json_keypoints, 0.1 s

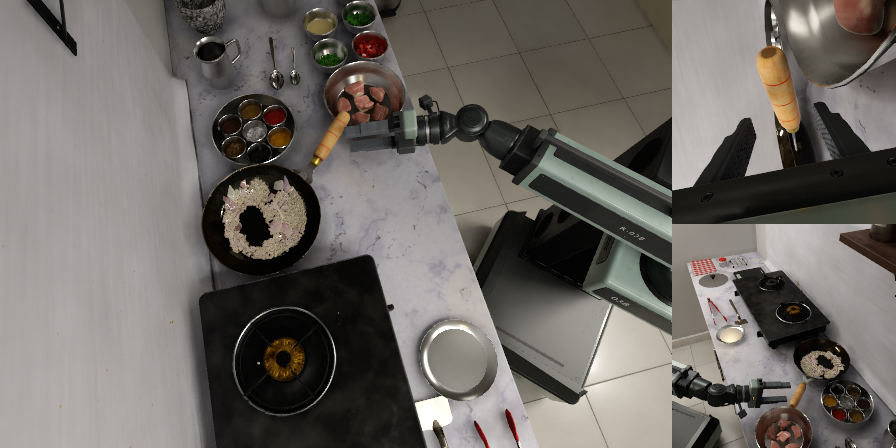R 161 -750 898, 53 -82 -20, -19 11 -97, 64. Camera 583 -528 1665, -28 -18 -94, -52 85 -1
{"arm": {"points": [96.9, -650.7, 922.4, 168.7, -754.3, 939.2, 152.4, -744.8, 857.3]}}

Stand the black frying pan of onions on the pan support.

{"arm": {"points": [96.6, -650.4, 907.7, 168.3, -753.8, 926.1, 152.5, -745.1, 844.0]}}
